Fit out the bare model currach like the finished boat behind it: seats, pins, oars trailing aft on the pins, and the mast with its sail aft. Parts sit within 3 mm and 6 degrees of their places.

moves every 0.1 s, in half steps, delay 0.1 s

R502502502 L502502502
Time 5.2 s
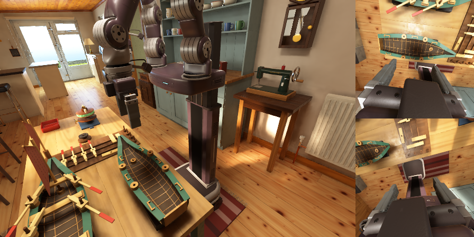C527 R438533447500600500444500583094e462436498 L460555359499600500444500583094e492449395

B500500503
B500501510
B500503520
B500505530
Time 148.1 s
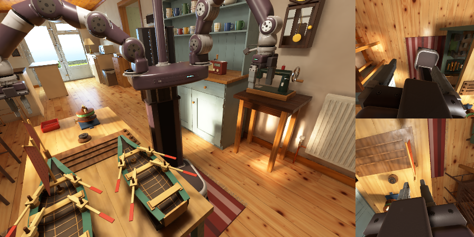C527 R332566403500600501422500438029e384472427 L590555425500600499409500459094e559449462

R500546502
R500550502
R502552502
R502550502
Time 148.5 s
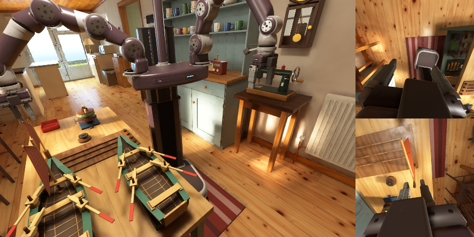C527 R331576403500600501422501438029e381478426 L590555425500600499409500459094e559449462

R502548502
R500542502
R500530502
R502518502
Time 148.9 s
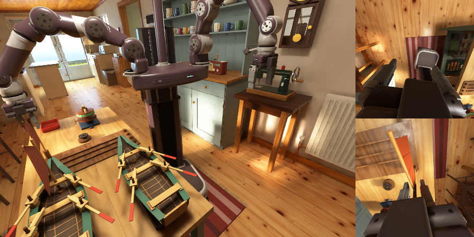C527 R331586404500600501422501438029e379484425 L590555425500600499409500459094e559449462

R502508502
hold
hold
R500500500500500502477
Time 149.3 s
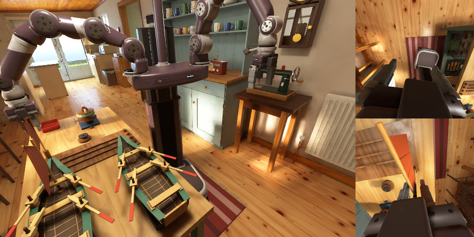C527 R331588404499600501422500438029e379485425 L590555425500600499409500459094e559449462

hold
hold
hold
hold
R502500502498500500497
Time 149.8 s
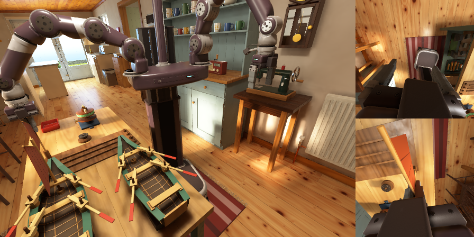C527 R331588403499600501422500438008e379485425 L590555425500600499409500459094e559449462

hold
hold
hold
R502492500
R502478502
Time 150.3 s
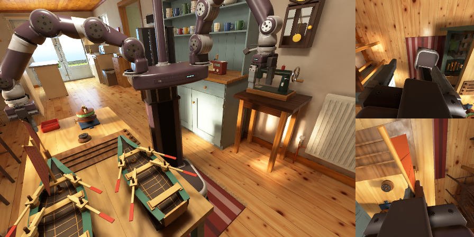C527 R331587404499600501422500438007e379484425 L590555425500600499409500459094e559449462

R502458502
R502442502
R502428500
R508424501500502500500
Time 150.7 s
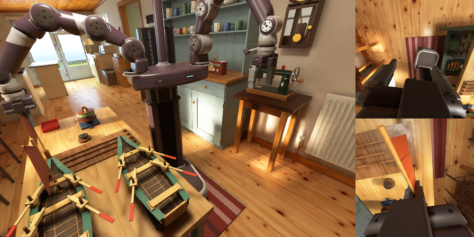C527 R331577404499600501422499438007e382476426 L590555425500600500409500459094e559449462

R524426498500504500500
R545430493500506498500
R571446489500510498500
R595464484500512498500
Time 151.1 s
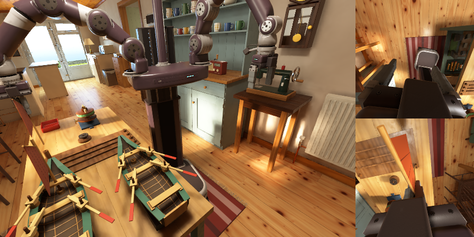C527 R338561402499600500420499441007e391463428 L590555425501600499409500459094e559449462

R612482482500514498500
R620496480500514498500
R624502480500510498500
R624502480500508498500
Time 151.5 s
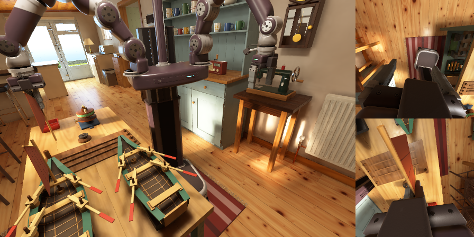C527 R362558398499600501414499449007e406452426 L590555425501600500409500459094e559449462

R622502480500506498500
R622502480500504498500
R624502480
R624502480498498498500
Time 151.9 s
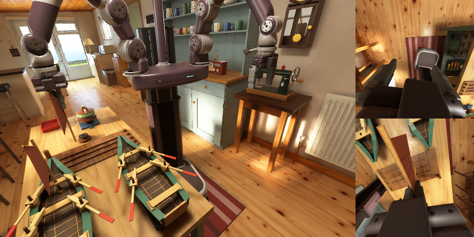C527 R387558394498600501412499452007e420447425 L590555425501600500409500459094e559449462

R622504480498496498500
R620504480500492496500e556482496
R620502480500490496500e554484496
R620502480498488496500e554488498
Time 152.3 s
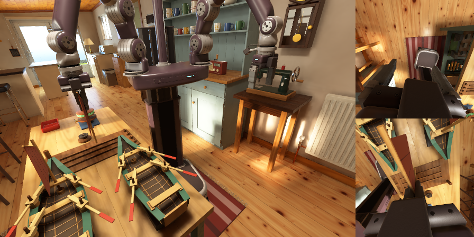C527 R413558389498600501414499448007e432443424 L590555425500600499409500459094e559449462

R616504482498486496500e552492498
R603504483498486498500
R581504487500490498500
R559504492500494496500
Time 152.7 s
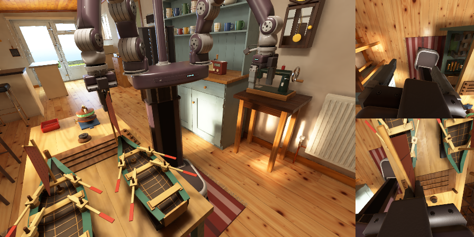C527 R437558385498600500420499440007e443443422 L590555425500600499409500459094e559448462

R532508494
R512512499498498498500
R502512500
hold
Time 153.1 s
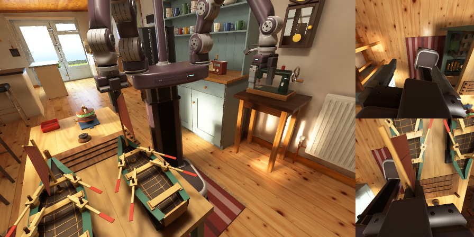C527 R443559384499600500421500439007e444444421 L590555425500600499409500459094e559448462

R500502500500500498500
hold
R500502502
hold
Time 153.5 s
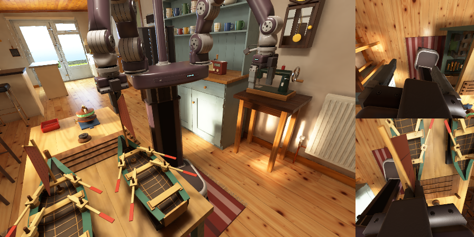C527 R443560384500600500421500439007e444444421 L590555425500600499409500459094e559448462

hold
hold
R498502502
hold
R498502502
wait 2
R502504496
R507508490
R513512483500502500500
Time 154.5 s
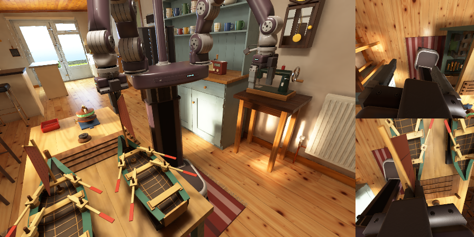C527 R443560383500600500421500439007e444444419 L590555425500600499409500459094e560448462

R518514477
R515512479
R511510487498502500500
R504504494
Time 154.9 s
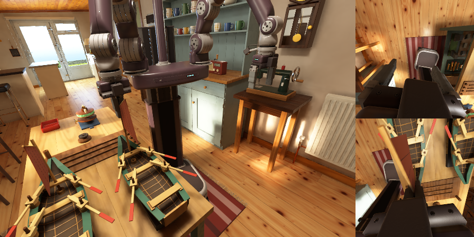C527 R447562379500600500420500439007e446447415 L590555425500600500409500459094e559448462

R500502500
R498502502500500500500
hold
R500502502
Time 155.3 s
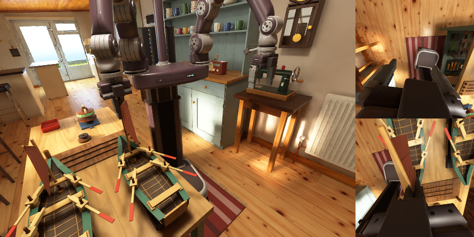C527 R447563378500600500420500440007e446447415 L590555426500600499409500459094e559448462

hold
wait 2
R502504502
R502506502
R502508502
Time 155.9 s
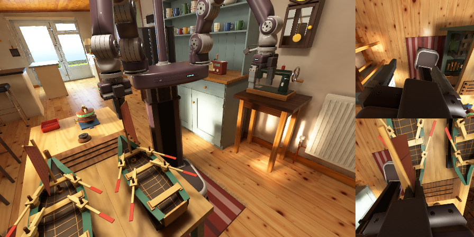C527 R447563378500600500420500440007e446447415 L590555425500600499409500459094e559448462

R500510502
R500512502
R500514502
R500510502
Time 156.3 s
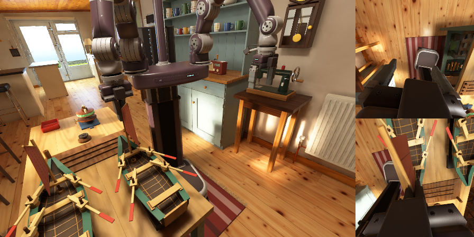C527 R447565378500600500420500440007e447448413 L590555425500600499409500459094e559448462

hold
hold
R500512502
R500522502
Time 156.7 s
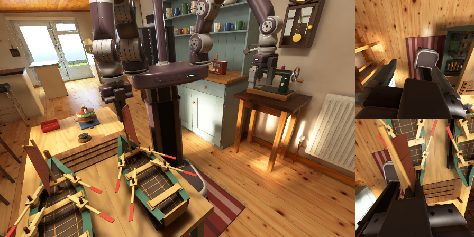C527 R447567378500600500420500440007e447449412 L590555425500600499409500459094e559448462

R500528502
R500528502
R500526504
R500520502
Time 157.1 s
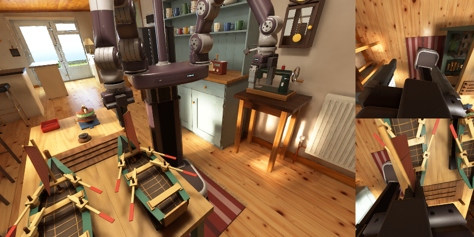C527 R448572379500600500420500440007e447453408 L590555425500600500409500459094e559448462

R500518502
R500518502
R498516502
R498512502
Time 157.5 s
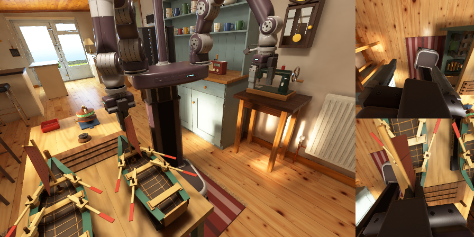C527 R448576379500600500420500440007e447455406 L590555425500600499409500459094e559448462

R500508502
hold
hold
hold
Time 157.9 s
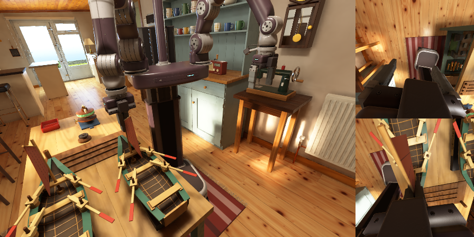C527 R448576379500600500420500440007e447455405 L590555426500600499409500459094e560448462

R500506502500500500519
hold
hold
hold
R498494502
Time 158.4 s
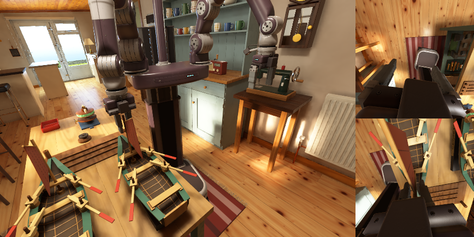C527 R448577379500600500420500440026e447456405 L590555425500600500409500459094e559448462

R498486502
R500470502
R500450502
R500434502
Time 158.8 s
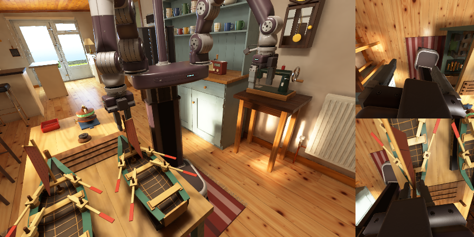C527 R448572379500600500420500440026e447451410 L590555425500600500409500459094e559448462

R500426502
R497426510500500500510
R490430523502498500500
R481444545502498500521
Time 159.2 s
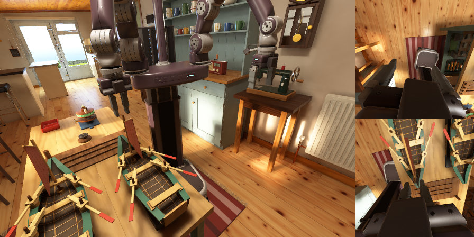C527 R447555380500600499420499440036e446442423 L590555425500600500409500459094e559448462

R471462568500498500500
R466480582500498500504
R466494586502500500500
R473502572502502500500
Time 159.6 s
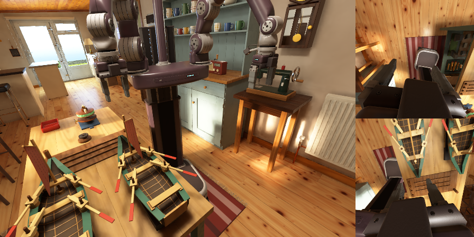C527 R441548394500600499421499439060e444437439 L590555426500600500409500459094e560448462

R483504549502502500500
R490504527502502500500
hold
R496504502
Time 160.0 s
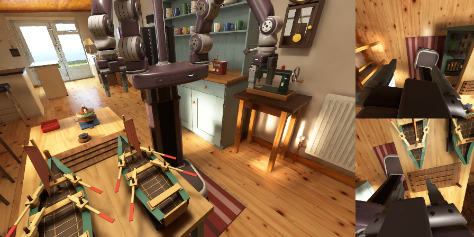C527 R438548403500600499420500440060e444436444 L590555426500600499409500459094e560448462

hold
hold
R500502502
hold
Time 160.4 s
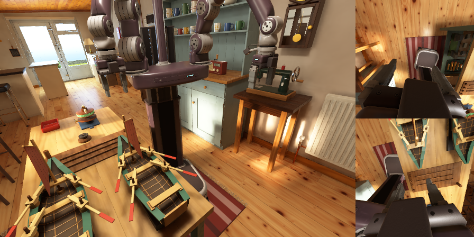C527 R437548403500600500420500440060e444436444 L590555425500600499409500459094e560448462

hold
hold
hold
hold
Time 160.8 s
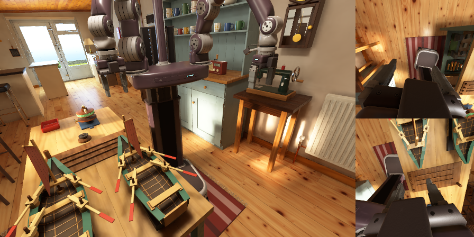C527 R437548403500600500420500440060e444436444 L590555425500600499409500459094e560448462

hold
hold
hold
hold
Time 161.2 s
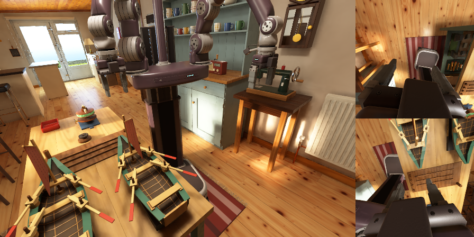C527 R437548403500600500420500440060e444436444 L590555425500600499409500459094e560448462

done
